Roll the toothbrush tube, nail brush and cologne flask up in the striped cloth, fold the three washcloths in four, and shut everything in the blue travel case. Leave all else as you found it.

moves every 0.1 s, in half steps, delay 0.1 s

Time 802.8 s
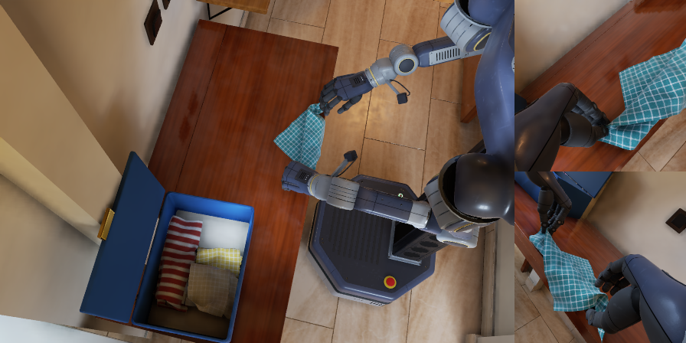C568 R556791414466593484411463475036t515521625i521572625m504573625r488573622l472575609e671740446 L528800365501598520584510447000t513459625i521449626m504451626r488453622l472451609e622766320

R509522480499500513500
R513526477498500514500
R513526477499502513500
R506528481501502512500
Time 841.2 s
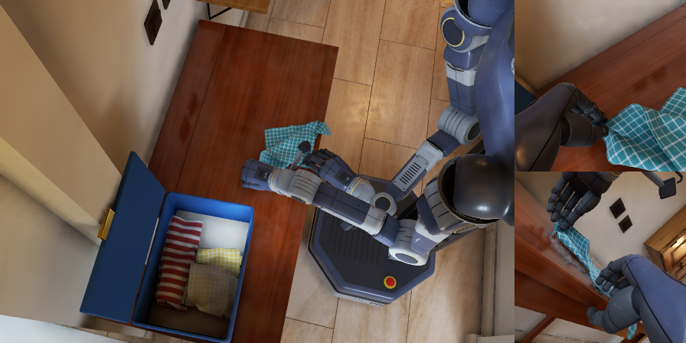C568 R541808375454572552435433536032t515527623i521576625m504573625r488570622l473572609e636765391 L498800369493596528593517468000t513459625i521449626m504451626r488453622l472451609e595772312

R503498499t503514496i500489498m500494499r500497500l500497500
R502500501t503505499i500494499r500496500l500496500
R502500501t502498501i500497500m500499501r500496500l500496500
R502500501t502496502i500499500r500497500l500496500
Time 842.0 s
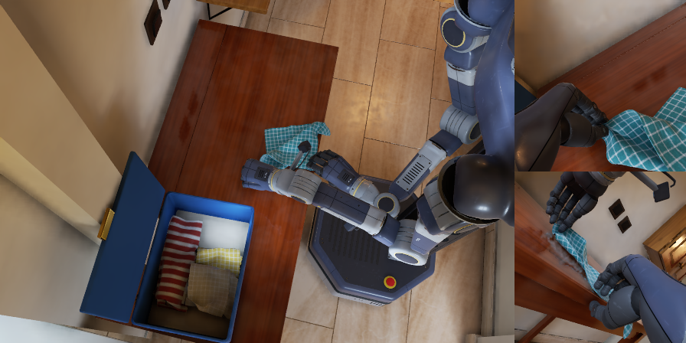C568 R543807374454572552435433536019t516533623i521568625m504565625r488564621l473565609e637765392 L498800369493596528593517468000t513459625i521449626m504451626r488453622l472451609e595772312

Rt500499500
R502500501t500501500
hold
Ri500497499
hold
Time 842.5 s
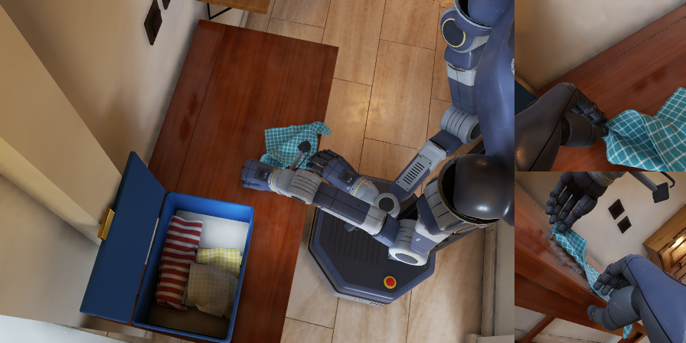C568 R543807374454572552435433536025t515527625i521567626m504567625r488567621l473569609e637765392 L498800369493596528593517468000t513459625i521449626m504451626r488453622l472451609e595772312

hold
hold
Ri500496499
hold
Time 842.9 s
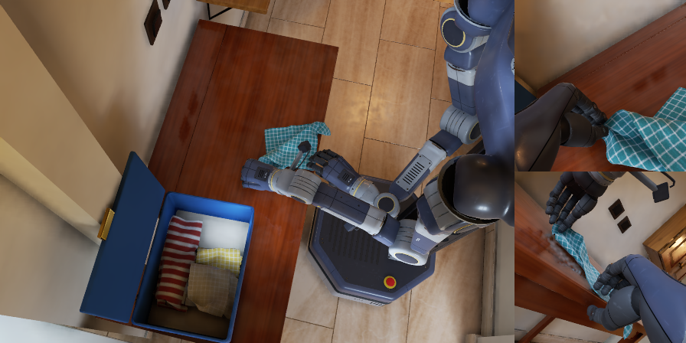C568 R543807374454572552435433536025t515527625i521567626m504567625r488567621l473569609e637765392 L498800369493596528593517468000t513458625i521450626m504451626r488453622l472451609e595772312

hold
hold
hold
Ri500496499
hold
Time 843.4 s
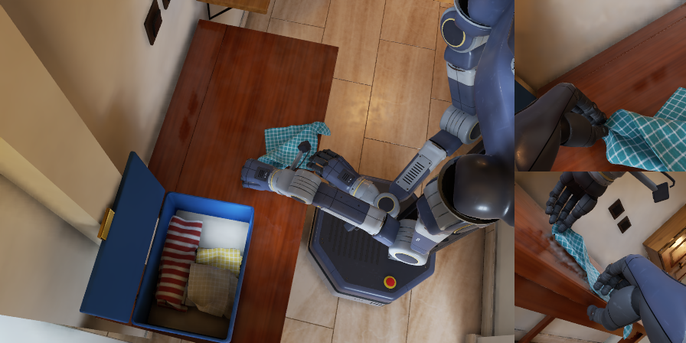C568 R543807374454572552435433536024t515527625i521567626m504567625r488567621l473569609e637765392 L498800369493596528593517468000t513459625i521450626m504451626r488453622l472451609e595772312

hold
hold
hold
hold
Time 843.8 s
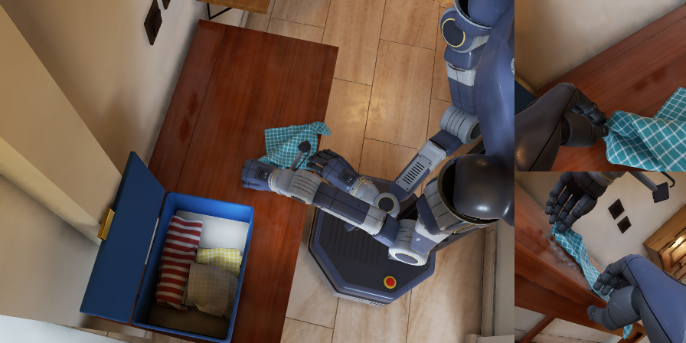C568 R543807374454572552435433536024t515527625i521566625m504567625r488567621l473569609e637765392 L498800369493596528593517468000t513458625i521450626m504451626r488453622l472451609e595772312

hold
hold
hold
hold
hold
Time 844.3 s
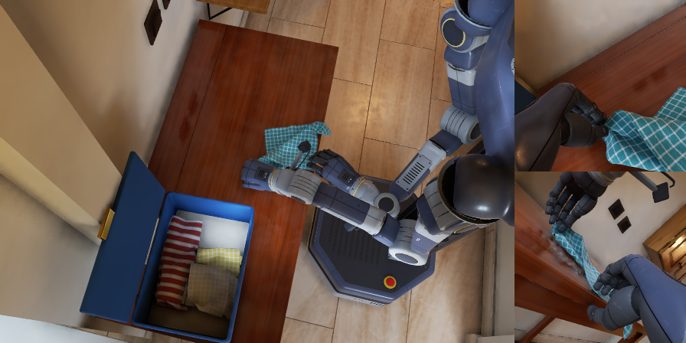C568 R543807374454572552435433536024t515527625i521566625m504567625r488567621l473569609e637765392 L498800369493596528593517468000t513458625i521450626m504451626r488453622l472451609e595772312

hold
Ri499497499
hold
hold
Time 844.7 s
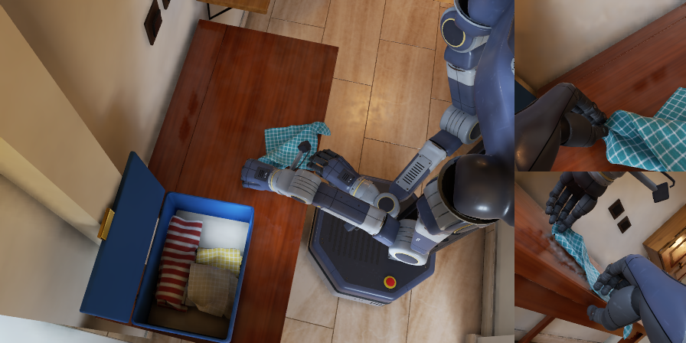C568 R543807374454572552435433536024t515527625i521566625m504567625r488567621l473569609e637765392 L498800369493596528593517468000t513458625i521450626m504451626r488453622l472451609e595772312

Ri500497499
hold
hold
hold
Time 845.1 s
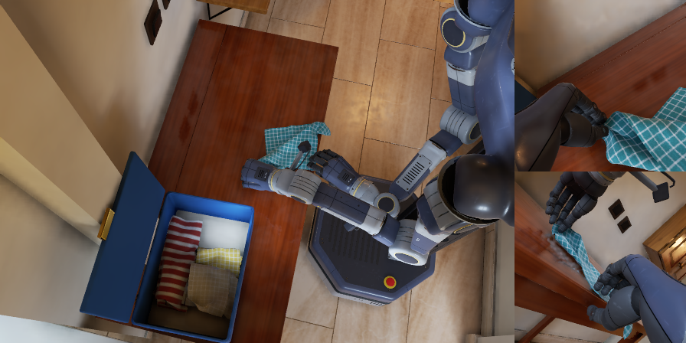C568 R543807374454572552435433536024t515527625i520566625m504567625r488567621l473569609e637765392 L498800369493596528593517468000t513458625i521450626m504451626r488453622l472451609e595772312

Ri501497500
hold
Rt500504500m500496500r500497500l500497500
R503498499t500506500i500495500m500495500r500495500l500495500
R505498498m500494500e496504505
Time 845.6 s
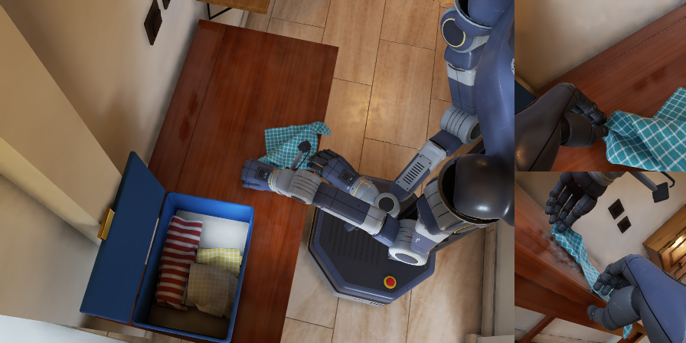C568 R543807374454572552435433536023t515528625i521566625m504566626r488567621l473568609e637765392 L498800369493596528593517468000t513458625i521450626m504451626r488453622l472451609e595772312

R508498497t500505500i500494500m500494500r500495500l500495500e497504507
R508496497t500505500i500493500m500494500r500495500l500495500e499502502
R506496496500500500500t499505500i500498500m500494500r500495500l500495500
R508496497t499505500i500499499m501494500r500495500l500495500
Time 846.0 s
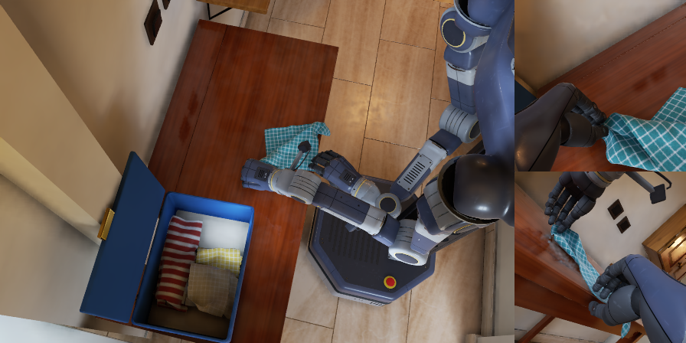C568 R544806374454572552435433536011t516535625i521563626m503559626r488560621l472562609e637765393 L498800369493596528593517468000t513458625i521450626m504451626r488453622l472451609e595772312

R508496497t500505500m501493499r500495500l500495500
R505496498t500505500m500492499r500495500l500495500
R504496500t500506500m500492499r500495500l500495500
Rt500506500m500499499r500495500l500495500
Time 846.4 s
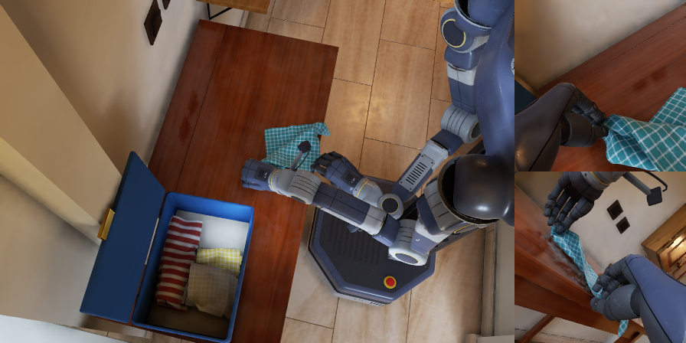C568 R545805373454572552435433536002t515540625i521562625m504553626r488554622l472556609e637765393 L498800369493596528593517468000t513458625i521450626m504451626r488453622l472451609e595772312

Rt500506499r500495500l500495500
Rt501511495i499494498m501494497r500498500l500498500
Rt502523490i499486496m501488496r500498500l500498500
Rt503531484i499482494m501485494
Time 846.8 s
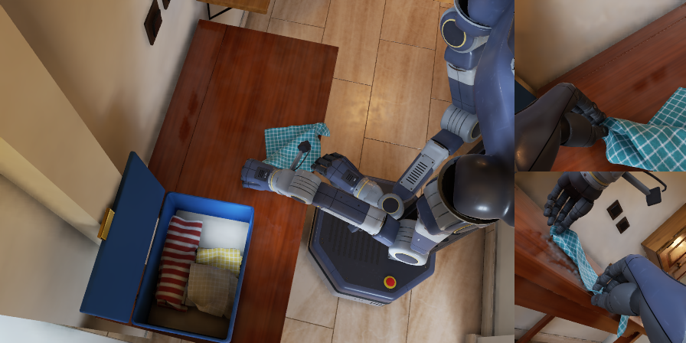C568 R545805373454572552435433536000t515545625i521561625m504553626r487548622l472550609e637765393 L498800369493596528593517468000t513458625i521450626m504451626r488453622l472451609e595772312

R503500499
hold
hold
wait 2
Re491506509
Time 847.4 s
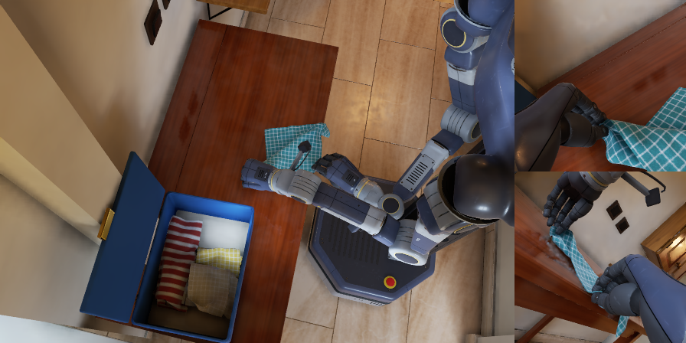C568 R545805373454572552435433536000t516547624i522559625m504550627r487547622l472549609e637765393 L498800369493596528593517468000t513458625i521450626m504451626r488453622l472451609e595772312

Re479512521
Re473516525
R499500502e474514523
Re475512522
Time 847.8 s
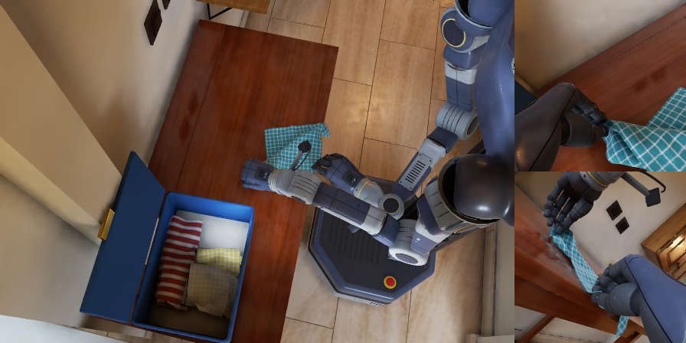C568 R545805373454572552435433536000t517547624i522559625m504550627r487547622l472549609e634767396 L498800369493596528593517468000t513458625i521450626m504451626r488453622l472451609e595772312

Re473512521
R502498501e477510518 L502496501
R502486501e485506513 L504484500
R501472503 L507474499
